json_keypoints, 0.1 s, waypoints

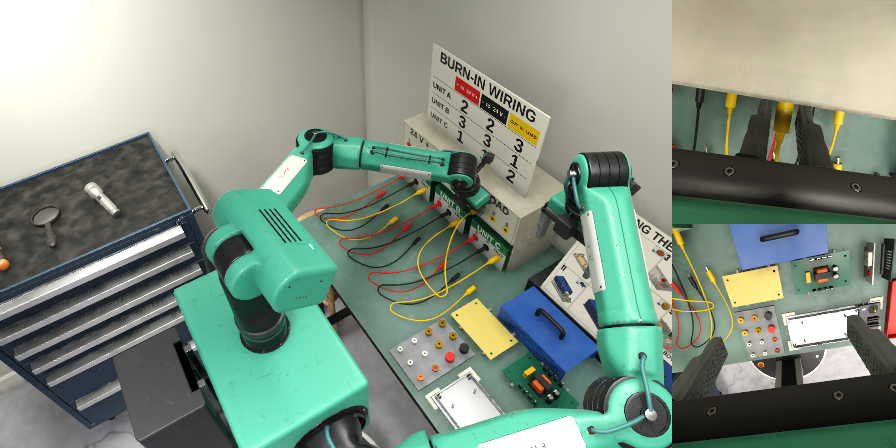R 645 -95 1215, 0 0 -100, 0 -100 0, 110. L 758 244 972, 40 1 -92, 1 -100 0, 22. Base. Camera 1 -417 2004, 29 60 -75, 86 -50 -7
{"right": {"points": [645.8, -95.0, 1335.0, 645.4, -30.2, 1214.9, 645.4, -160.2, 1215.1]}, "left": {"points": [709.8, 243.3, 1082.5, 757.9, 223.5, 972.3, 757.5, 265.0, 972.5]}, "base": [0.0, 0.0, 0.000]}

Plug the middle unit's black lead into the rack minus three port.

{"right": {"points": [644.5, -95.3, 1336.1, 644.4, -30.4, 1216.0, 644.4, -160.4, 1216.1]}, "left": {"points": [706.7, 242.6, 1084.3, 755.2, 222.7, 974.4, 754.8, 264.3, 974.5]}, "base": [-0.1, 0.0, 0.001]}
